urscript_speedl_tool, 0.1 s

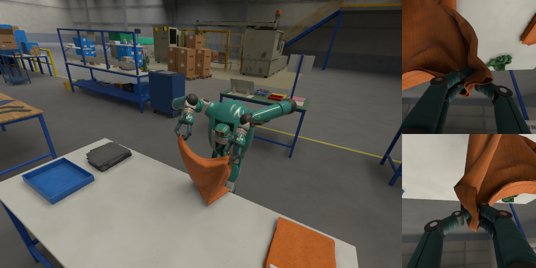R -88 508 944, -22 78 -59, 94 0 -34, 0, tips 0 -4 141, 12 6 144, -12 6 145. L 168 561 828, -40 77 -50, 77 -1 -63, 0, tips 0 8 145, 12 -1 145, -12 -4 148. Base. Camera 909, 2 45 89, 100 -5 0

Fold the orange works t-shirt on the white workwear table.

speedl(in_tool([-0.042, -0.010, -0.073, 0.04, -0.17, -0.07]), a=5) # right
rq_move(255) # right
set_thumb([0.000, 0.000, 0.000]) # right
set_index([0.000, 0.000, 0.000]) # right
set_middle([0.000, 0.000, 0.000]) # right
speedl(in_tool([-0.089, 0.007, -0.087, -0.03, -0.19, 0.06]), a=5) # left
rq_move(255) # left
set_thumb([0.000, 0.000, 0.000]) # left
set_index([0.000, 0.000, 0.000]) # left
set_middle([0.000, 0.000, 0.000]) # left
set_base([0.000, 0.000, 0.00])
